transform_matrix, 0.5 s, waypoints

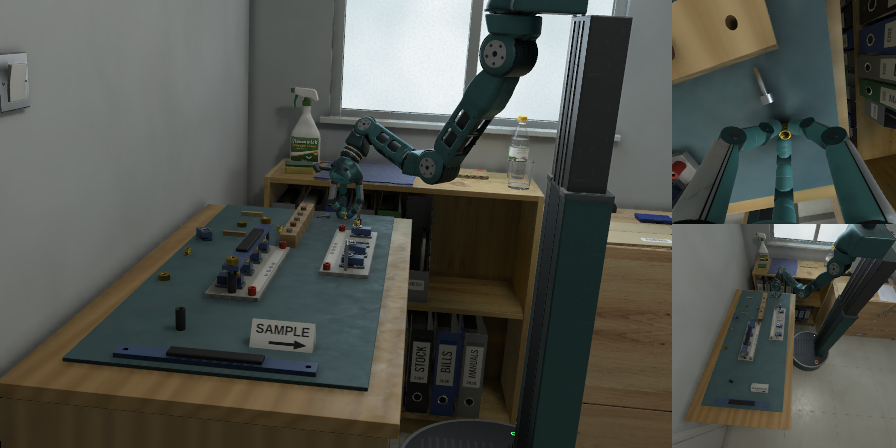R 461 -235 877, 0 0 -100, -74 -68 0, 11, tips 0 -13 153, 12 7 153, -13 7 153. Base. Camera 302 1755 1409, 9 -96 -27, -99 -10 5
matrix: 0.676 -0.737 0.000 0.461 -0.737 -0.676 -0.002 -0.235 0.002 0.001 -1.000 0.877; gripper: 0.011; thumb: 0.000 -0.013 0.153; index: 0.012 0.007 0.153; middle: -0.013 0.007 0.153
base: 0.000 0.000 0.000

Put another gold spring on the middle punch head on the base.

matrix: 0.676 -0.737 0.000 0.460 -0.737 -0.676 -0.002 -0.217 0.002 0.001 -1.000 0.909; gripper: 0.000; thumb: 0.000 -0.009 0.152; index: 0.007 0.003 0.150; middle: -0.008 0.005 0.150
